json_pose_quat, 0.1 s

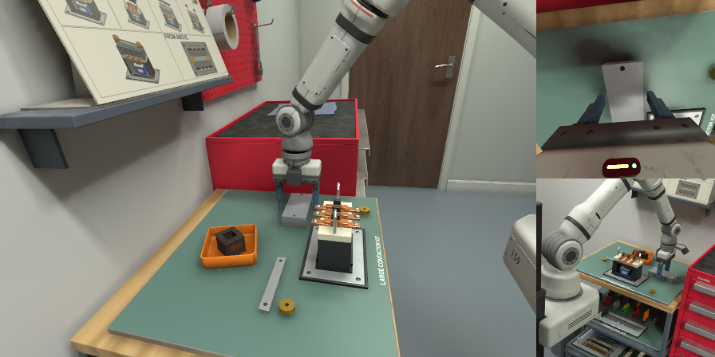R 581 -162 835, 0 0 -100, -100 -5 0, 76. Base. Camera 429 458 1199, 31 -86 -40, -95 -31 -7
{"arm": {"position": [0.581, -0.162, 0.835], "rotation": [0.002, -0.723, 0.691, 0.001], "gripper": 0.076}, "base": [0.000, 0.000, 0.000]}

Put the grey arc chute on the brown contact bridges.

{"arm": {"position": [0.581, -0.162, 0.836], "gripper": 0.050}}
